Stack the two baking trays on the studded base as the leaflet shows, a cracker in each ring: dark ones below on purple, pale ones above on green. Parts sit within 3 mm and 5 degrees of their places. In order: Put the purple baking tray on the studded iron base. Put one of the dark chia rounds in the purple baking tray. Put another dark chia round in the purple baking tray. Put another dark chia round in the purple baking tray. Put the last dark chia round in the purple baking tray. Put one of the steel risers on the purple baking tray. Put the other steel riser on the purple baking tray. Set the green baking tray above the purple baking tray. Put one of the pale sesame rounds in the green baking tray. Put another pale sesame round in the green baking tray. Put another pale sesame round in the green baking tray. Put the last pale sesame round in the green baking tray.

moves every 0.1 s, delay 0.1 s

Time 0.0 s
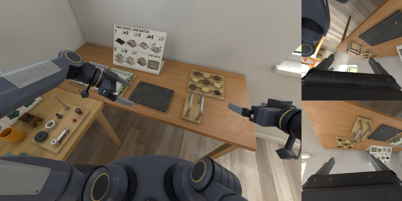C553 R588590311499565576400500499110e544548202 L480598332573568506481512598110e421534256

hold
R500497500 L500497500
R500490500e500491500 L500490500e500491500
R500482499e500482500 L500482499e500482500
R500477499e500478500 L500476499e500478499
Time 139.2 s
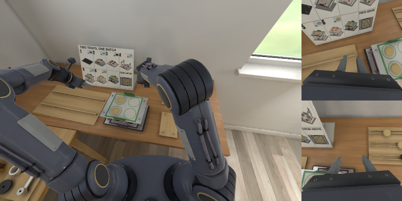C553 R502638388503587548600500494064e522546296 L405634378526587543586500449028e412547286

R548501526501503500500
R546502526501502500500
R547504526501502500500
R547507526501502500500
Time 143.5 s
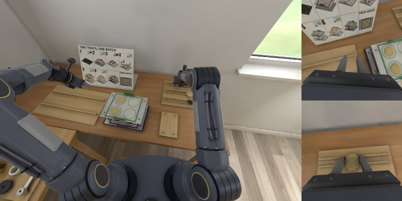C553 R559676422509586551599500483048e550577330 L405634378526587543586500449028e411547286

R501500499500500500496
hold
R500499499
hold
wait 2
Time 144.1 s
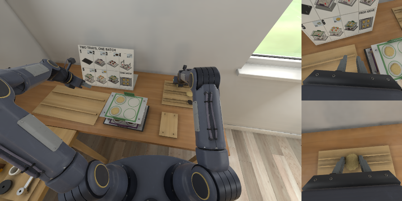C553 R559676422509586551599500483045e550577330 L405634378526587543586500449028e411547286

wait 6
R500485498
R498470497500499500500
R492460492500497500500
R485457485500496500500
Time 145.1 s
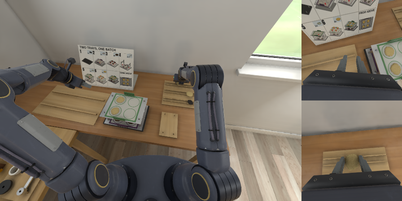C553 R558668421508586551599500484045e550573328 L405634378525587543586500449028e411547286

R477459479500495500500
R472467474500494500500
R468474470500493500500
R465480467500493500500
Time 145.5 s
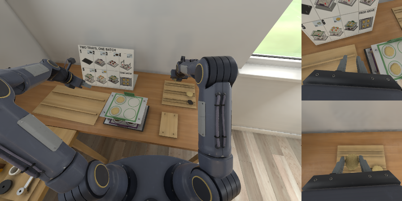C553 R547651411504585552600500492045e548558317 L405634378526587543586500449028e411547286

R463484466500494500500
R462488465499494500500
R462492465499493500500
R463494465500493500500
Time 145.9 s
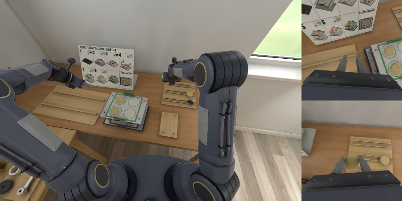C553 R531645397499586552600500502045e542548306 L405634378526587543586500449028e411547286

R462496464500494500500
R461497464500494500500
R461499464500493500500
R462499464500493501500
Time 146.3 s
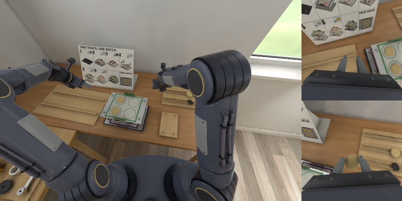C553 R511644380493585552599499514045e532541293 L405634378526587543586500449028e411547286

R463500464499494501500
R462500464499494500500
R461501464500493500500
R461501464500493500500
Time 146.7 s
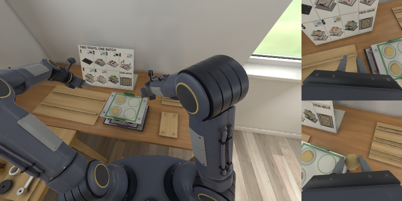C553 R496644367489586550598500522045e526540286 L405634378526587543586500449028e411547287

R462502463500493500500
R463503464500493500500
R463504466500495500500
R465506467500496500500
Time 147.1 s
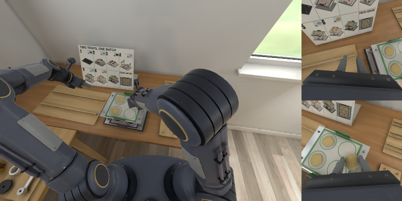C553 R479645351484585549595500532045e518539276 L405634378526587543586500449028e411547287

R474509475
R485511484
R493507492499499501500
hold
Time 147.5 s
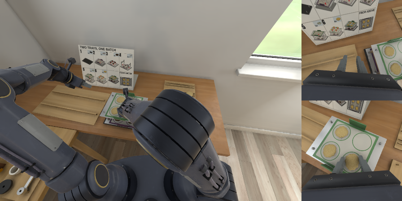C553 R469649342483586549594499534045e509542268 L405634379526587543586500449028e412547287

hold
hold
hold
R501503499
R502505499
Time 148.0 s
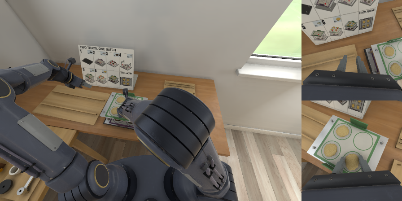C553 R469650342482586548594500535045e509542269 L405634378526587543586500449028e412547287

R502505499
R501503499
hold
hold
